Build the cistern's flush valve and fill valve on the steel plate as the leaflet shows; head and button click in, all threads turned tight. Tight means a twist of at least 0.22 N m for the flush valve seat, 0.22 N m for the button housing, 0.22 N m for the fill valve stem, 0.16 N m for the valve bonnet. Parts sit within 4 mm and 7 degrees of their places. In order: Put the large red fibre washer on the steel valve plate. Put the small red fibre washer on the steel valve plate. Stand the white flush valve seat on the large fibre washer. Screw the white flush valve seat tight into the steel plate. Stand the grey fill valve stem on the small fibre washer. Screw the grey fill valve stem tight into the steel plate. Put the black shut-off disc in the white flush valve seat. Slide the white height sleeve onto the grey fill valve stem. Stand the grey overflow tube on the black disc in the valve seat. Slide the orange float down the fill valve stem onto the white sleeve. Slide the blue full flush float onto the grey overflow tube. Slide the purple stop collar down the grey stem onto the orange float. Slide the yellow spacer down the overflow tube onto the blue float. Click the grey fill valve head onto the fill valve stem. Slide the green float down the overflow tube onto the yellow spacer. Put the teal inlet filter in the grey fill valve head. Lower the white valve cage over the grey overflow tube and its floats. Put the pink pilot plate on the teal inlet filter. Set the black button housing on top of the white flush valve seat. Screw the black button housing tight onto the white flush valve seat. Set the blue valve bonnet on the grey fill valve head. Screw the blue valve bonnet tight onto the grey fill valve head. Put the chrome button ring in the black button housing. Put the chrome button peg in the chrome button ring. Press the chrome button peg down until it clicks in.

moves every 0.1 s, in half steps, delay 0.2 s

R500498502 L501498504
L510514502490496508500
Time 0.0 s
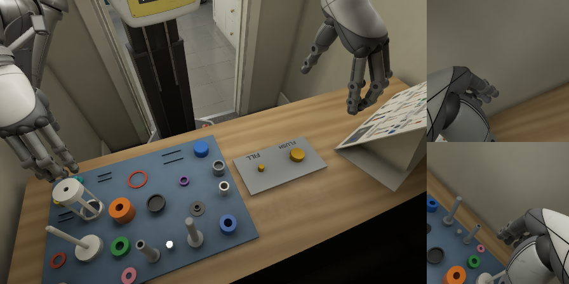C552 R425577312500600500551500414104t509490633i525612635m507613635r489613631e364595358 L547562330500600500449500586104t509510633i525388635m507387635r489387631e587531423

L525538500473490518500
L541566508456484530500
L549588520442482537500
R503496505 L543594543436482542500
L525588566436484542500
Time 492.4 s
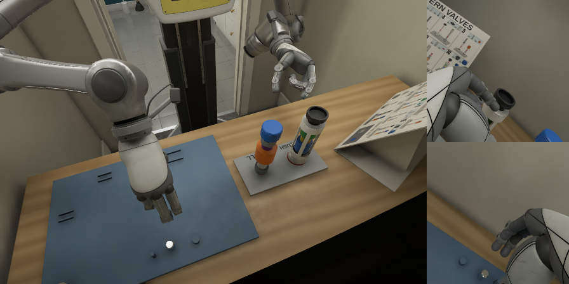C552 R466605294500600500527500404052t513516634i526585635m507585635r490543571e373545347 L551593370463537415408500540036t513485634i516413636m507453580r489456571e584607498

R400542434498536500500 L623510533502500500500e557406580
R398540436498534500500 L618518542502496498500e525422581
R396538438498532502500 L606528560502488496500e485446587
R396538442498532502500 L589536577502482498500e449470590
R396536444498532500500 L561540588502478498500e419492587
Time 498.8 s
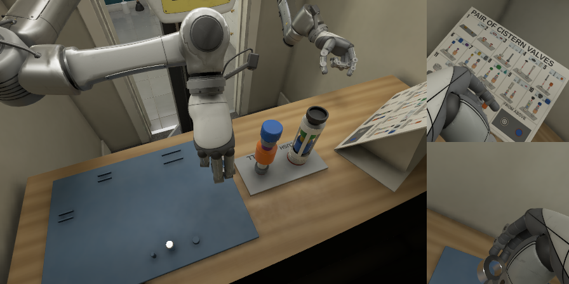C552 R504591313500600499512499401032t514525634i526573635m507573635r489547560e415549332 L594606403480541411402500522036t513485634i516413636m507453580r489456571e570584540

R610462568500486498500t501514497e612482498
R607464570500486498500t501514497e612454500
R607466570500486498500t501514497e612448506
R606468568500488498500t501514497e611462516
R602478566500488498500t501514497e607484526
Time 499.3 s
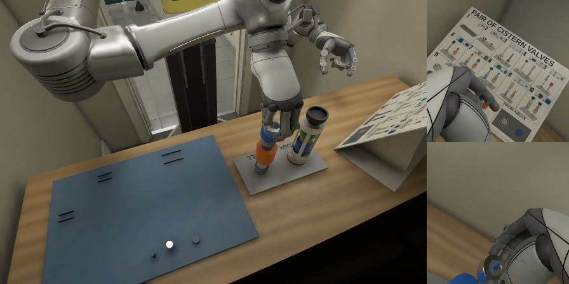C552 R533582331500600500524500403032t514525634i526573635m507573635r489547560e444541331 L594606403480541411402500522036t513485634i516413636m507453580r489456571e570584540

R590494559500490500500t501514497e593494530
R572516549500492498500t501514497e573508529
R549532534t501514497e545516522
R523538517500498498500t501514497
R506530506500498498500t501514497
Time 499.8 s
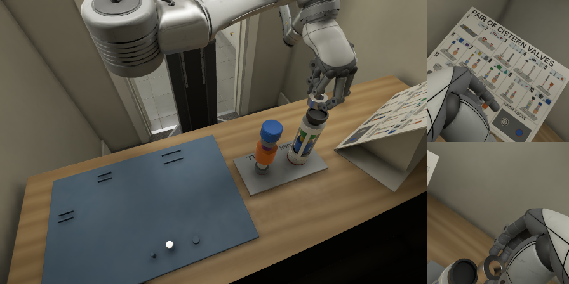C552 R557581346499600500532500405032t514525634i526573635m507573635r489547560e466539338 L594606404480541411402500522036t513485634i516413636m507453580r489456571e571584540

R498516502t501514497
Rt501514497
Rt501514497
Rt501514497
Rt501514497
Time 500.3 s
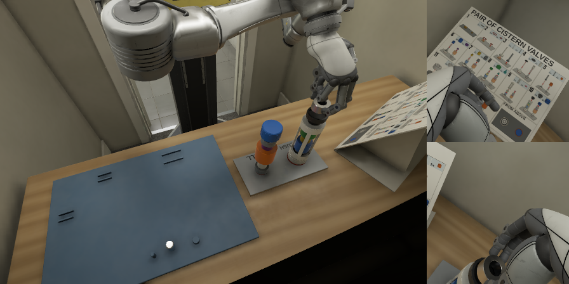C552 R559586347500600500533500406032t514525634i526573635m507573635r489547560e466542339 L594606404480541411402500522036t513485634i516413636m507453580r489456571e571584540

Rt501514497
R494496500t501514497
Rt501514497
Rt501514497
Rt501514497
Rt500514497
R498500502t500514497
R498504498t500514497
R500508496500500502500t500514497
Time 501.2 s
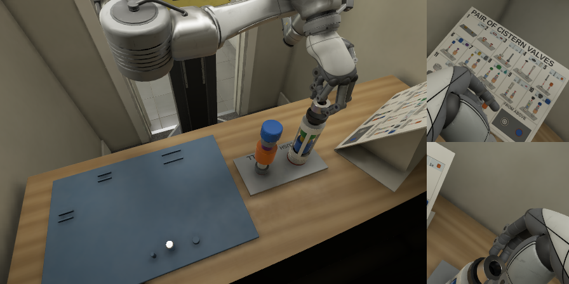C552 R558586347500600500533500406032t514525634i526573635m507573635r489547560e466542339 L594606404480541411402500522036t513485634i516413636m507453580r489456571e571584540

R500512496t500514497
R500512500t500514497
R498512502t500514497
R496510502t500514497
Rt500514497
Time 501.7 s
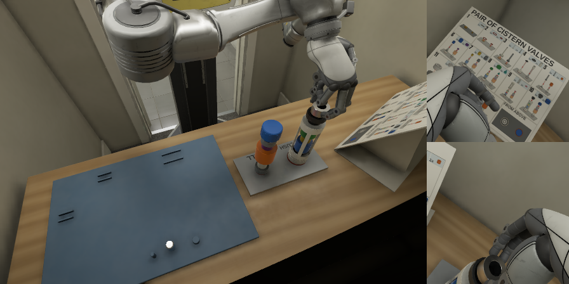C552 R559589346499600500533500406032t514525634i526573635m507573635r489547560e466543339 L594606403480541411402500522036t513485634i516413636m507453580r489456571e571584540

Rt500514497
R498498502t500514497
Rt500514497
Rt500514497
Rt500514497
R496500502t500514497
R496504502t500514497
R498504502t500514497
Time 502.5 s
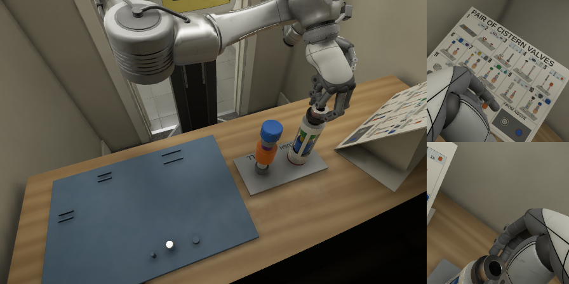C552 R559590346499600500533500406032t514525634i526573635m507573635r489547560e466544339 L594606404480541411402500522036t513485634i516413636m507453580r489456571e571584540

Rt500514497
Rt500514497
Rt500514497
Rt500514497
Rt500507499i500498500m500496499
Rt500501500i500499500m500499500
Rt500499500i500501500m500501500
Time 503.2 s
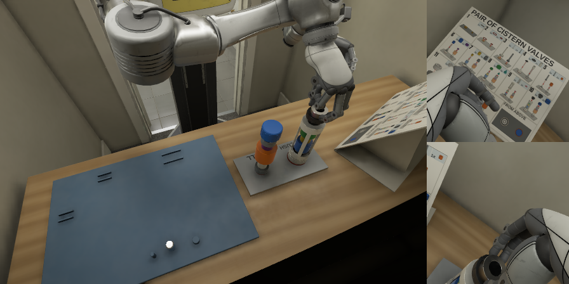C552 R559591346499600500533500406032t514525634i526573635m507573635r489547560e466545339 L594606404480541411402500522036t513485634i516413636m507453580r489456571e571584540

hold
Rt500500499i500502500m500502500
Rt500499500
Rt499496500i500505500m500506500
Rt499495500i500506500m500509500r500498505
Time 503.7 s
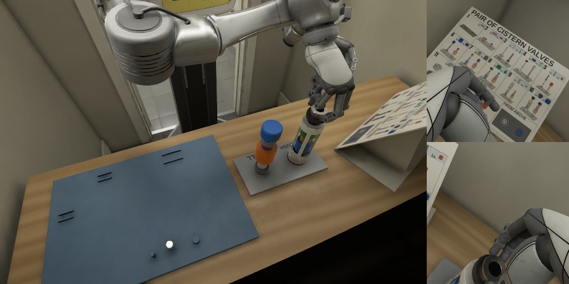C552 R559591346499600500533500406036t514523634i526575635m507575635r489547560e466545339 L594606404480541411402500522036t513485634i516413636m507453580r489456571e571584540

Rt500498500m500509500r501497507
Rm500503500r501497507
R496484500m500499500r500499506
R496460500r500500504
R480444487
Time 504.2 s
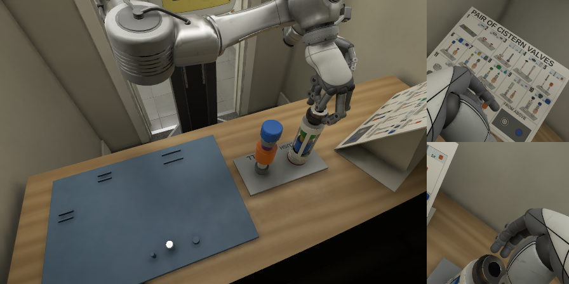C552 R559591346499600500533500406047t513519634i526581635m507584635r489543568e466544339 L594606403480541411402500522036t513485634i516413636m507453580r489456571e571584540

R453442462e455466474
R424454435500498500500e417468463
R407472420 L496498500
R399494418500498500500
R399506422500498500500
